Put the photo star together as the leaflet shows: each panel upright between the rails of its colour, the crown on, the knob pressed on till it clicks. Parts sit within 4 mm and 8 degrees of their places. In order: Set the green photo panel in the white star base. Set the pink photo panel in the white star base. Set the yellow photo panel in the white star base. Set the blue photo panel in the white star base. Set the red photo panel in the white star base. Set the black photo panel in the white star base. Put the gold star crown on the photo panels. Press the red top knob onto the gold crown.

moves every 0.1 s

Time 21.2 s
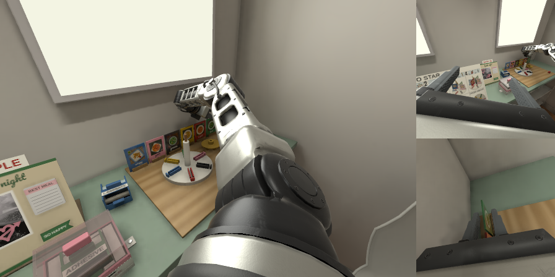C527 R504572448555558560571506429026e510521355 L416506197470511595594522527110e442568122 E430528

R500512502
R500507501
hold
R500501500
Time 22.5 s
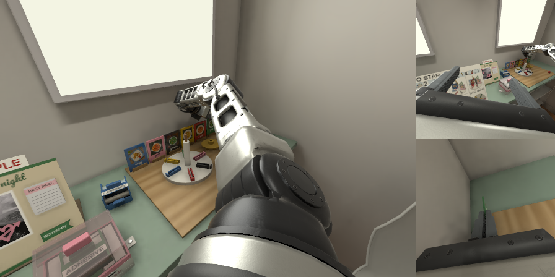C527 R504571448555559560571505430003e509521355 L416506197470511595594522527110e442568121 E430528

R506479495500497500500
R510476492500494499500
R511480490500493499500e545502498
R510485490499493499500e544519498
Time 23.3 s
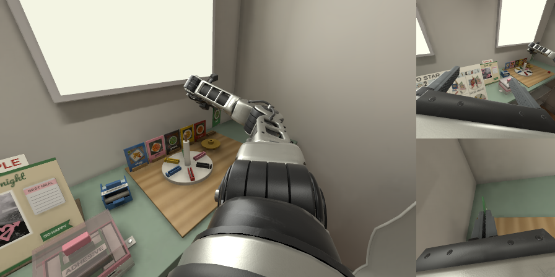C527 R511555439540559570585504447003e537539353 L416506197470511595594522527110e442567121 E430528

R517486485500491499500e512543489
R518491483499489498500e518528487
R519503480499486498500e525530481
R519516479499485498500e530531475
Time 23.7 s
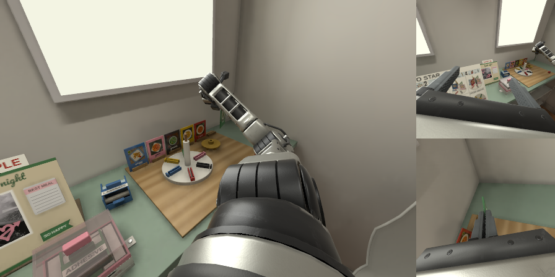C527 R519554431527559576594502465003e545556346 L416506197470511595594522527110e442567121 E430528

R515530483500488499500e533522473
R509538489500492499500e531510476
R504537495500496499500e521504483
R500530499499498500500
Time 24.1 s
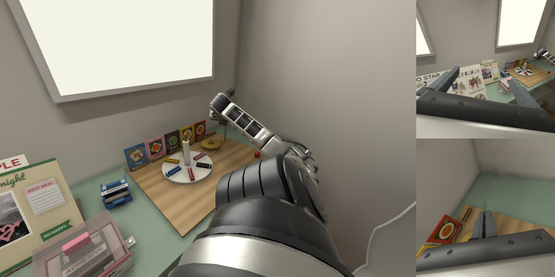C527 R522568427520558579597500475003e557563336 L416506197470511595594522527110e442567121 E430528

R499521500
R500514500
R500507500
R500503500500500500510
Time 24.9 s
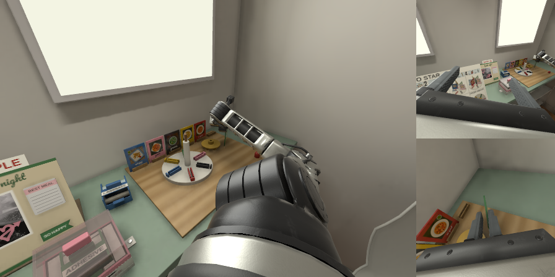C527 R522575427520559578597500475013e558565334 L416506197470511595594522527110e442568122 E430528

R501500504496500501500
R502500508492500502500
R502500511488500503500
R503501512486500504500
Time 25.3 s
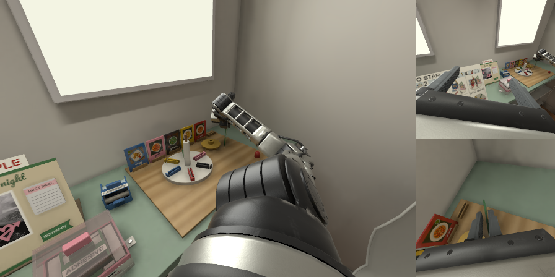C527 R523575431517570569597500475013e555562338 L416506197470511595594522527110e442568122 E430528

R503500513485500504500
R503500512486500503500
R502500509489500503500
R502500506493500502500
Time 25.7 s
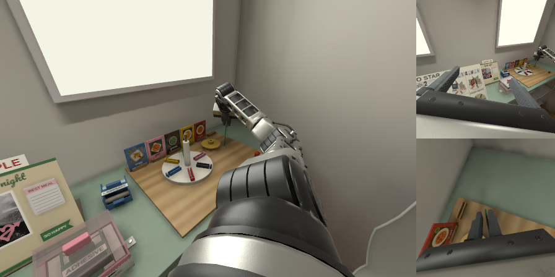C527 R524575436513583554597501475013e549553345 L416506197470511595594522527110e442568122 E430528

hold
R500500500499500500500
hold
hold
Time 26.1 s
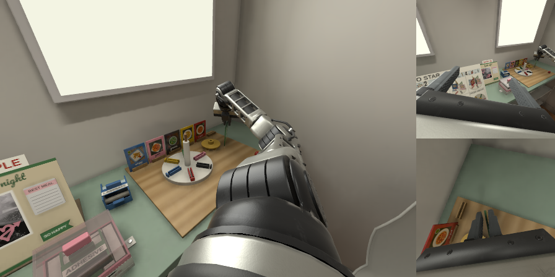C527 R524575436513584552597500475013e548552346 L416506197470511595594522527110e442568122 E430528

hold
hold
hold
R500500500500500500487
hold
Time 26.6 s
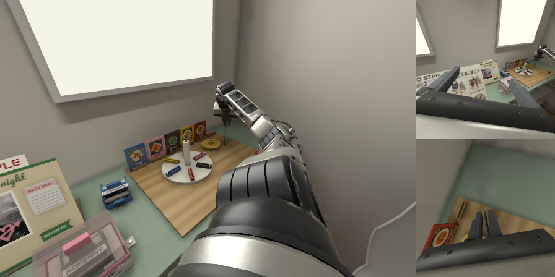C527 R524575436513584553597500475013e548552346 L416506197470511595594522527110e442568122 E430528

hold
hold
hold
R500497500
R500494500
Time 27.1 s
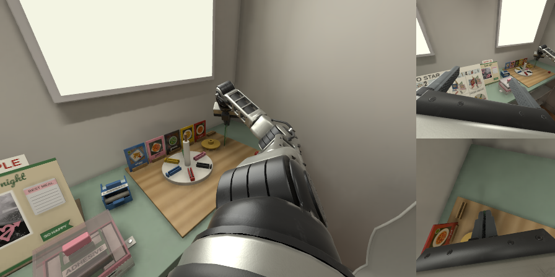C527 R524575436513584553597500475003e548552346 L416506197470511595594522527110e442568121 E430528

R500487500
R499481500
R494478495500498500500
R487480490500496500500
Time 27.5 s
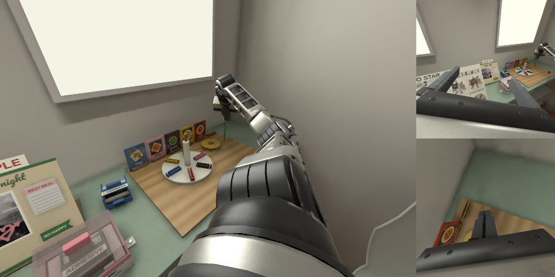C527 R523567435512584553597501477003e547549347 L416506197470511595594522527110e442568121 E430528

R477486483500493500500
R467493477500490500500
R462499473500488500500
R460503470500488500500
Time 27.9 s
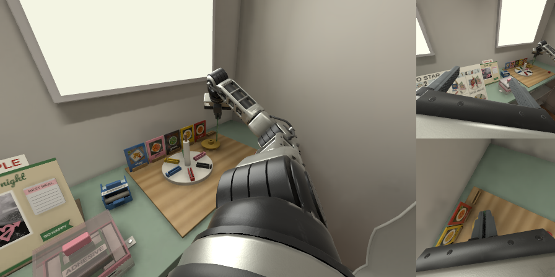C527 R510563425505584555600500490003e548551347 L416506197470511595594522527110e442568122 E430528

R458504469499487500500
R458504469499487500500e501498500
R458504469500487500500e501495501
R458504469500487500500
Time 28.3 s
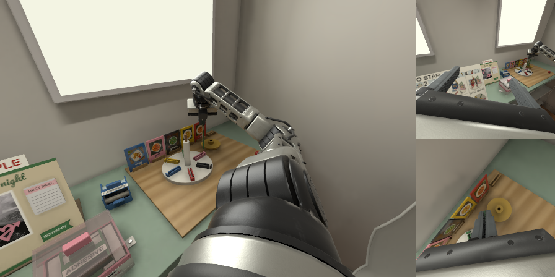C527 R493565414496584555600500507003e548551346 L416506197470511595594522527110e442568121 E430528

R461503471499488501500
R465503474499489501500
R473502480499491500500
R483501487500494500500
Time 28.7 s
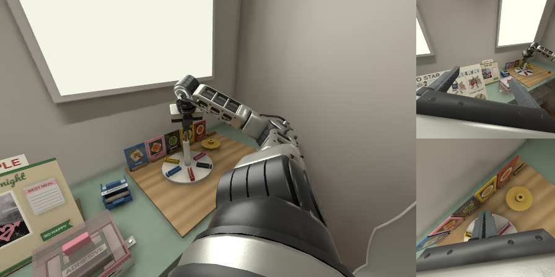C527 R476566400486584553597500526003e546548348 L416506197470511595594522527110e442567121 E430528

R491500494
hold
hold
hold
R500502499
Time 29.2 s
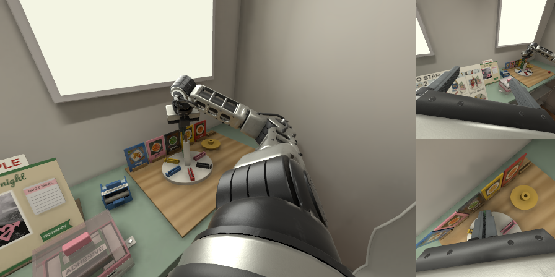C527 R474566399484584553596500528003e545547349 L416506197470511595594522527110e442567121 E430528

R500503499499500500500
R500505498
R500506498
R500508499
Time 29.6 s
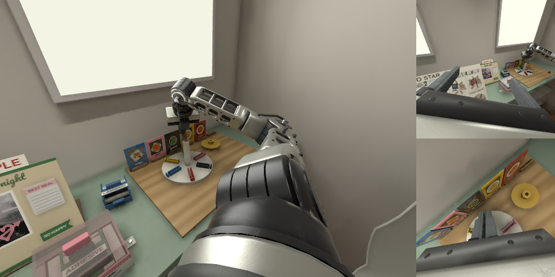C527 R474568398484584552596500528003e546548348 L416506197470511595594522527110e442567121 E430528

R501510500
R500509500
R500506500
R500503500
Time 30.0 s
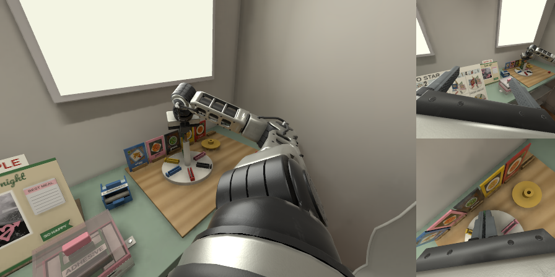C527 R474572398484584552596500528003e547549348 L416506197470511595594522527110e442567121 E430528

hold
hold
R500501500500500500519
hold
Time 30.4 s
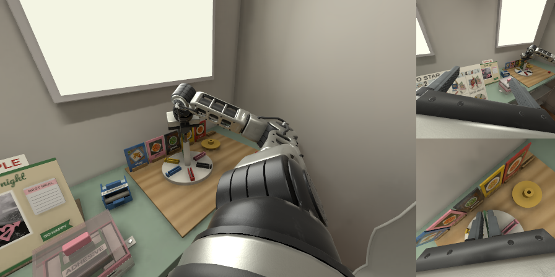C527 R474572398485584552596500528021e547549348 L416506197470511595594522527110e442567121 E430528

hold
hold
R500498500
R500494500
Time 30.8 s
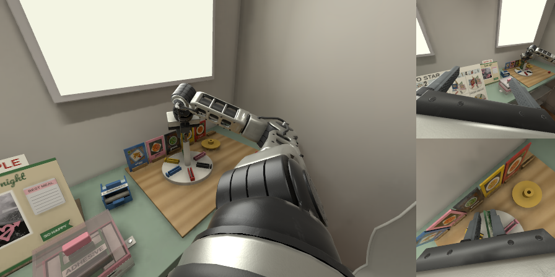C527 R474571398484584552596500528022e547549348 L416506197470511595594522527110e442567121 E430528

R500487499
R501480498500499501500
R501477498502498501522
R501478497505496502500
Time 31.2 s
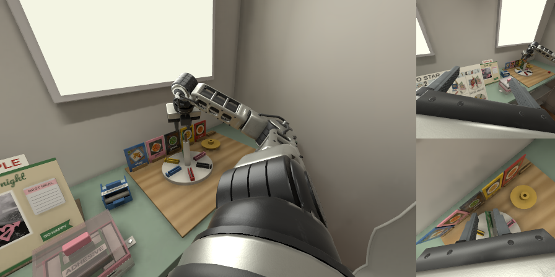C527 R474563397482583553595501530043e546548348 L416506197470511595594522527110e442567121 E430528

R502482496508493503500
R503488495510491505500
R503491494512490506500
R503491494513489506500
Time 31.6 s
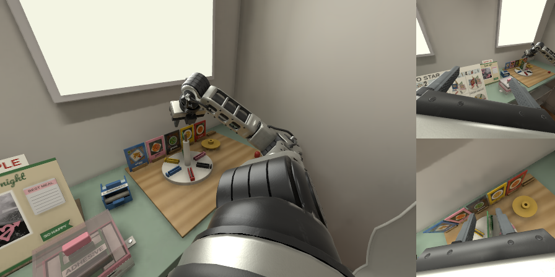C527 R475557395468571563590502544044e550557344 L416506197470511595594522527110e442567121 E430528

R503491494513489506500e515523481
R504491493512489507500
R503491493511488508500
R503491493511488508500
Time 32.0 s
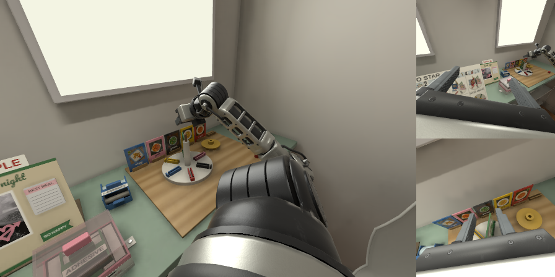C527 R477554392452557567582502558044e555568335 L416506197470511595594522527110e442568122 E430528

R503491493511489508500
R502492492510490508500
R502494493508492507500
R502495496505495505500
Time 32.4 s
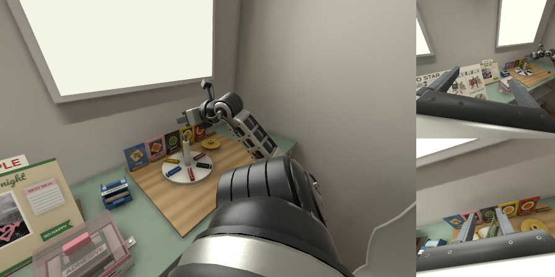C527 R478550389435539566572501570044e558577325 L416506197470511595594522527110e442568122 E430528

R501497498503497503500
hold
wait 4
R499500500
hold
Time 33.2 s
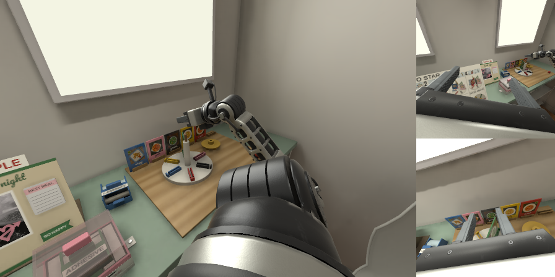C527 R478549388434537565570501571044e558579323 L416506197470511595594522527110e442568122 E430528

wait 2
R500501500 L500499500
Re502496497 L500496500e500496500
R500501500e503494494 L500491500e500491500
Re502493491 L500488500e500488500
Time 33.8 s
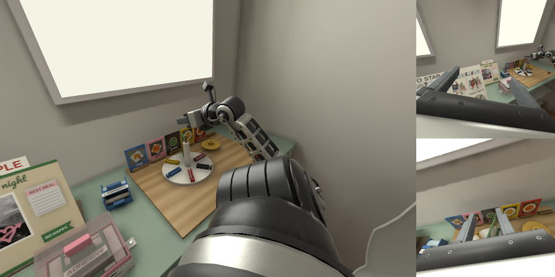C527 R478551388434536565570501571044e559579322 L416506197470511595594522527110e442567121 E430528

Re502492489 L500485500e500485500
Re502490489 L500483500e500483500
R500501500e502489488 L500483500e500483501
Re501489489 L500483500e500484501
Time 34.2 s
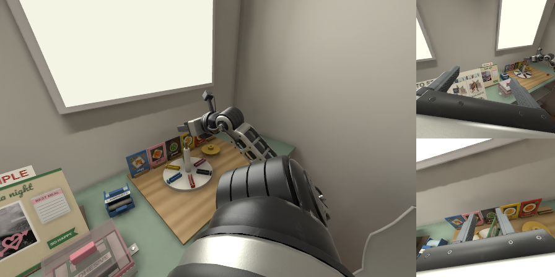C527 R478559388434537565570501571044e560582317 L416506197470511595594522527110e442567121 E430528

R500500500e501490490 L500485500e501486500
Re500492493 L500489500e501489500
L500493500e500493500
L500496500
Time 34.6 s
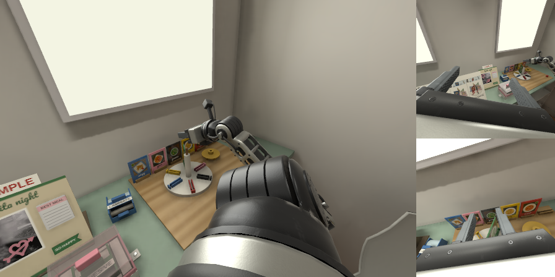C527 R478564388434537565570501571044e560584314 L416506197470511595594522527110e442568121 E430528

hold
R500499500
hold
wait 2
R498500500 B500500498
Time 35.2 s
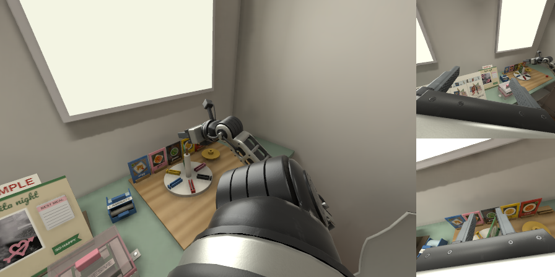C527 R478564388434537565570501571044e560584314 L416505197470511595594522527110e442567121 E430528

R496500499500499500500 L499500502 B500500495
R495500499 L499500504500501500500 B500500491
R493500499500499500500 L499500504500502500500 B500500488
R491500498500498500500 L498500504 B500500485
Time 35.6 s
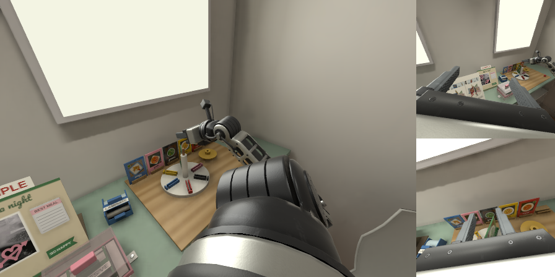C527 R476564388433537564569501572044e559584315 L416506199471511595594522526110e442567121 E430528

R488500497500498500500 L498500504500501500500 B500500482
R485500497500497500500 L499500504500501500500 B500500480
R482500496500496500500 L499500504500501500500 B500500480
R480500495500496500500 B500500480
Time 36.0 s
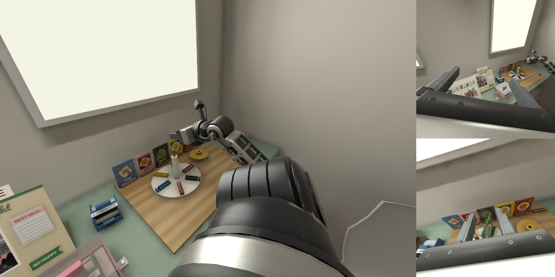C527 R469564386430537561566501575044e557584318 L415506200473511596594522524110e441566121 E430528

R480499494500497500500 B500500479
R480499494500497500500 L500500500 B500500480
R480500494500496500500 B500500482
R480500494500496500500 L501500498 B500500485
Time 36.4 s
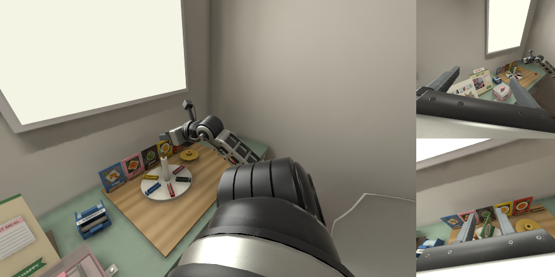C527 R461564384427537558563501578044e554583323 L415506201473511596594522524110e440566121 E430528

R482500494500497500500 L501500497 B500500488
R484500494500497500500 L501500496500499500500 B500500491
R487500495500497500500 L501500495500498500500 B500500495
R490500496500498500500 L501500495
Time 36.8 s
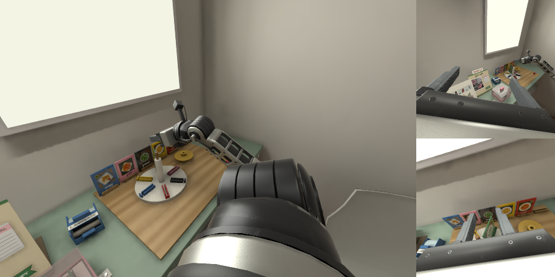C527 R453564381424537554558501581044e550582327 L416506199471511595594522526110e442566121 E430528

R493500497 L501500496500499500500
R495500498500499500500 L501500497500499500500
R497500499 L501500498
R498500500
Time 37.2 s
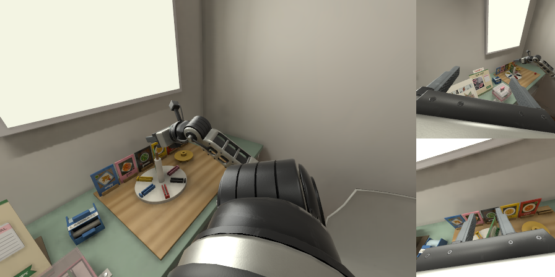C527 R450564381423537553557500582044e549582328 L416506197470511595594522527110e442567121 E430528

hold
hold
R494501500500501499500
R486502501499502498500
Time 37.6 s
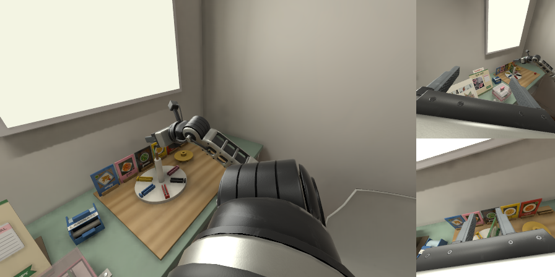C527 R449564381424537553557500582044e548581329 L416506197470511595594522527110e442567121 E430528

R476504502497503497500
R469506502495505494500
R469505501494507492500
R476504501492509491500
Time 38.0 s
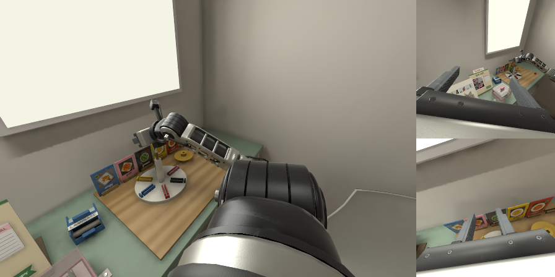C527 R437566381431547556563501577044e536575340 L416506197470511595594522527110e442567121 E430528

R485503502491510490500
R492503502491510490500
R497502500490510491500
R500501500490511492500
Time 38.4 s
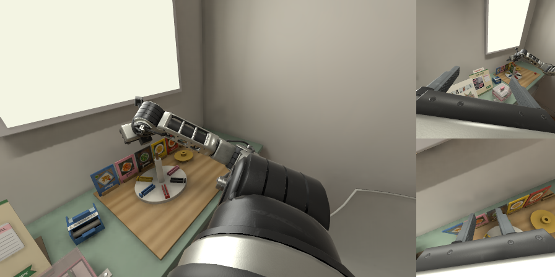C527 R432568382449564557575501566044e524567348 L416506197470511595594522527110e442567121 E430528

R502501500491512493500
R503502499490512493500e479490505
R504502499490512494500e482487506
R504501499491514495500e484488505
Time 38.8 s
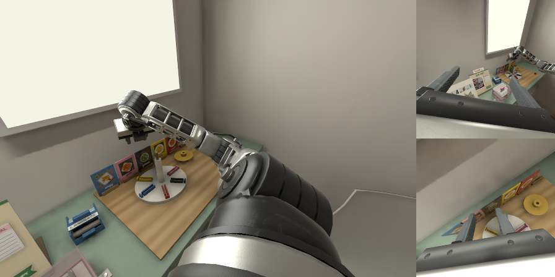C527 R433568382464576555585502553044e514563350 L416506197470511595594522527110e442567121 E430528

R504502499492515496500e484490503
R503502500492515497500e485490502
R502502499493515498500e486491502
R501502499494516499500e487492501
